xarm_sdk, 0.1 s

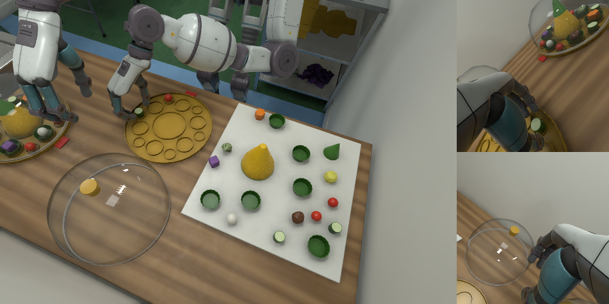R 840 -54 237, 0 0 -100, 100 9 0, 48, tips 21 24 153, 34 92 155, 9 92 154. L 683 -69 42, 3 9 -100, -94 33 0, 43, tips 21 -26 153, 33 -89 155, 8 -89 154. Base. Camera 1049 360 624, -47 -15 -87, -35 94 3
right.set_servo_cartesian([839.7, -54.2, 236.8, 179.8, 0.0, 95.0])
right.set_gripper_position(343)
right.move_thumb(21.4, 23.9, 153.2)
right.move_index(33.7, 92.5, 154.6)
right.move_middle(8.7, 92.3, 154.5)
left.set_servo_cartesian([682.9, -69.2, 42.3, -180.0, 5.6, -109.1])
left.set_gripper_position(310)
left.move_thumb(21.4, -25.7, 152.9)
left.move_index(33.5, -89.4, 154.5)
left.move_middle(8.5, -89.4, 154.0)
base.move(0.0, 0.0, 0.0)

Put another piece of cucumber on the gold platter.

right.set_servo_cartesian([839.4, -54.3, 236.8, 179.8, 0.0, 95.0])
right.set_gripper_position(345)
right.move_thumb(21.5, 23.5, 153.3)
right.move_index(33.7, 92.0, 153.9)
right.move_middle(8.7, 92.2, 154.5)
left.set_servo_cartesian([695.1, -40.1, 67.3, -180.0, 5.6, -108.6])
left.set_gripper_position(325)
left.move_thumb(21.5, -24.9, 152.9)
left.move_index(33.6, -90.5, 154.5)
left.move_middle(8.5, -90.1, 153.8)
base.move(0.0, 0.1, 0.0)
